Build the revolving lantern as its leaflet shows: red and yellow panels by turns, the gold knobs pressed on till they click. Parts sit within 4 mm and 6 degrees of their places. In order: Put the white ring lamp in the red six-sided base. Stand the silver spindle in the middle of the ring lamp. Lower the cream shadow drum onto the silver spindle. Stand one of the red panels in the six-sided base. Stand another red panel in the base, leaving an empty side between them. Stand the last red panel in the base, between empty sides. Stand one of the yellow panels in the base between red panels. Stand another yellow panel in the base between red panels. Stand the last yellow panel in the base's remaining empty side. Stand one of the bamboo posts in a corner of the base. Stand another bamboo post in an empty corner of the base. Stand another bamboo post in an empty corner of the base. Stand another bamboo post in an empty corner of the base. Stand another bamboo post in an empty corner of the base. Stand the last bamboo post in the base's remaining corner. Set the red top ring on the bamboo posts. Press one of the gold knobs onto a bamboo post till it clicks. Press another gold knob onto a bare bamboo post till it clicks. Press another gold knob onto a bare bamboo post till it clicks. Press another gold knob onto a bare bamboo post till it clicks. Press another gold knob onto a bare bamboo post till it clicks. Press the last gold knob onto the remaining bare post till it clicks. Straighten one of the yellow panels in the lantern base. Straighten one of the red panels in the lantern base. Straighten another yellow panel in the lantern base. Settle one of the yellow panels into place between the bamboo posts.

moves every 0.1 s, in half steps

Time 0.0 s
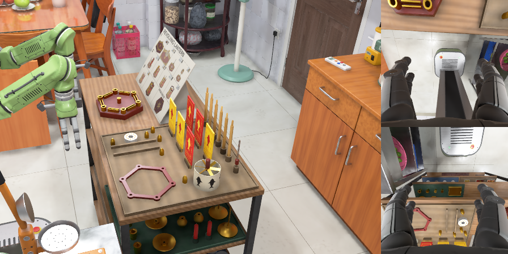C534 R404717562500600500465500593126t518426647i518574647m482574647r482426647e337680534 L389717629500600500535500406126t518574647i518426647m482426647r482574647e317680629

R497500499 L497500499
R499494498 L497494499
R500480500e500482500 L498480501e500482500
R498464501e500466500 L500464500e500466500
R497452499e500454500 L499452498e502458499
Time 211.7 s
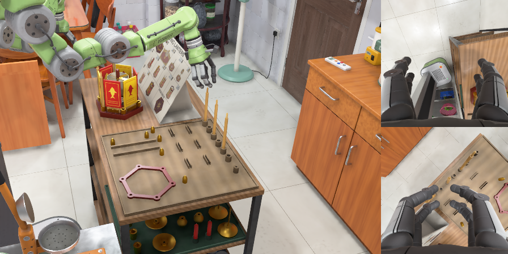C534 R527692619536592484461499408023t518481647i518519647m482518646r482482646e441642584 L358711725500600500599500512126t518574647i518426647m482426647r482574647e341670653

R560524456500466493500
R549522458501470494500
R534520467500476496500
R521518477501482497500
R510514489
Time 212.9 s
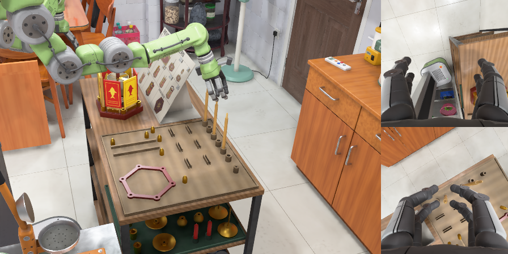C534 R538700611542591493483500401023t518481647i518519647m482518646r482482646e444647577 L358711725500600500599500512126t518574647i518426647m482426647r482574647e341670653

R498506497
R497520495
R497530495
R497528495500498500500
R498520497
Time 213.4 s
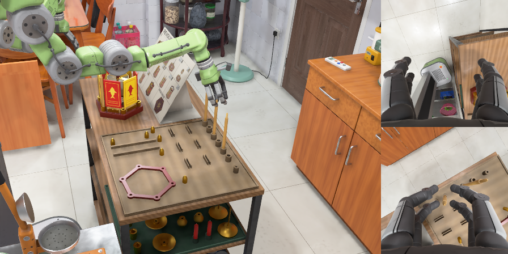C534 R538706610541591493484500401023t518481647i518519647m482518646r482482646e444649577 L358711725500600500599500512126t518574647i518426647m482426647r482574647e341670653

hold
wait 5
R499500498
R497500499
hold
hold
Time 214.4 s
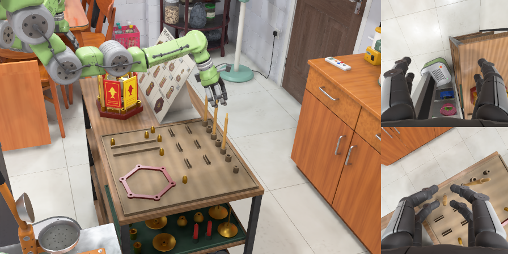C534 R537706611542591493484500401023t518481647i518519647m482518646r482482646e444650577 L358711725500600500599500512126t518574647i518426647m482426647r482574647e341670653

hold
Rt500505500i500494500m500496501r500504501
hold
Rt500506500i500494500m500496500r500504500
Rt500505500i500494500m500494500r500506500
Rt500505500i500494500m500494500r500506500
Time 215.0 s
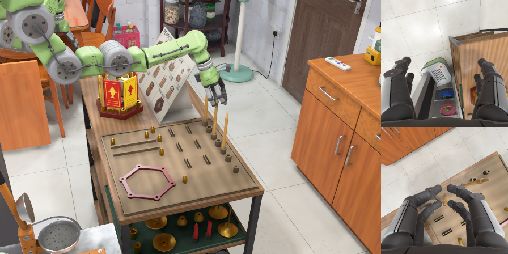C534 R537706611542591493484500401008t518489647i518512647m482513647r482487647e444650577 L358711725500600500599500512126t518574647i518426647m482426647r482574647e341670653

Rt500505500i500494500m500495500r500505500
Rt500505500i500494500m500494500r500506500
Ri500497499m500498499r500502499
R499490498t500503498i500494497m500493497r500507497
R499474498t500507496i500489494m500487494r500513494
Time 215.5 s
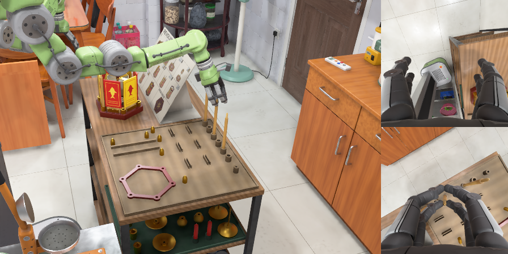C534 R537705611542591493484500401000t518493646i518506646m482510647r482490647e444650577 L358711725500600500599500512126t518574647i518426647m482426647r482574647e341670653

R494462499t500506496
R485464502t500501499i500497498m500495498r500505498
R464474511499498498500e478512502 Le501498502
R439484519500496500500
R415490527
